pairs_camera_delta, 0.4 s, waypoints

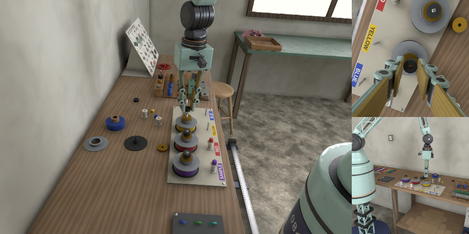R 48 -49 961, -6 84 54, -97 8 -24, 27. Base. Camera 610, 6 -84 -55

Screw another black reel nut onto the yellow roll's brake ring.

position x=+0 y=+7 z=+8 rotation rx=+0.7 ry=-3.1 rz=-1.7 grip=-9
